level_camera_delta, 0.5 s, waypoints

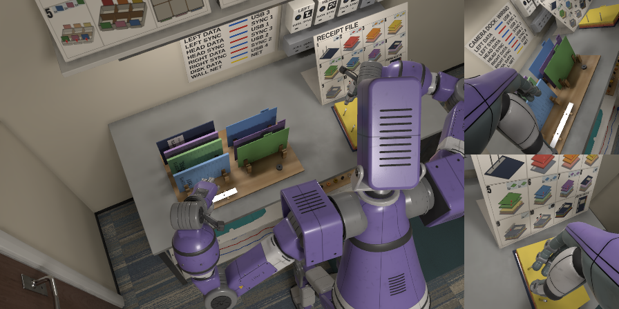R 382 1243 868, -28 94 -19, 51 31 80, 14, tips 15 33 125, 24 61 125, 6 62 126, -10 40 66. L -105 1131 422, 0 100 0, -23 0 -97, 96, tips 15 12 123, 21 -106 124, 4 -106 125, -13 -107 122. Base. Camera 1432, -3 89 46, 100 4 0

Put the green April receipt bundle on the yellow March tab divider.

R484492497503494499499t500500500i500501501m500500500r500500499 L500500500 B500500500
